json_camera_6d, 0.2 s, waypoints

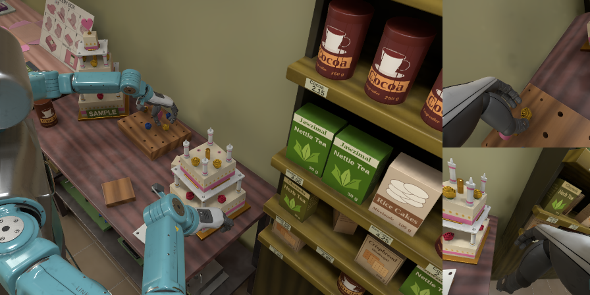R -42 209 967, -12 53 84, 95 -17 24, 78, tips 15 0 124, 21 93 125, 4 93 125. L -214 -101 1442, -4 73 68, -87 31 -38, 34, tips 15 -23 124, 24 -71 126, 6 -72 125. Base. Camera 1007, 3 -73 -68
{"right": {"position": [-0.042, 0.209, 0.967], "rotation": [-0.273, -0.831, 0.484, 0.954, -0.171, 0.245], "gripper": 0.078, "thumb": [0.015, 0.000, 0.124], "index": [0.021, 0.093, 0.125], "middle": [0.004, 0.093, 0.125]}, "left": {"position": [-0.214, -0.101, 1.442], "rotation": [0.488, 0.608, -0.627, -0.872, 0.310, -0.378], "gripper": 0.034, "thumb": [0.015, -0.023, 0.124], "index": [0.024, -0.071, 0.126], "middle": [0.006, -0.072, 0.125]}, "base": [0.000, 0.000, 0.000]}

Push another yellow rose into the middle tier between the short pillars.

{"right": {"position": [-0.042, 0.209, 0.967], "rotation": [-0.273, -0.831, 0.484, 0.954, -0.171, 0.245], "gripper": 0.078, "thumb": [0.015, 0.000, 0.124], "index": [0.021, 0.093, 0.125], "middle": [0.004, 0.092, 0.125]}, "left": {"position": [-0.213, -0.094, 1.447], "rotation": [0.488, 0.607, -0.627, -0.872, 0.310, -0.378], "gripper": 0.034, "thumb": [0.015, -0.023, 0.124], "index": [0.024, -0.072, 0.125], "middle": [0.006, -0.072, 0.125]}, "base": [0.000, 0.000, 0.000]}
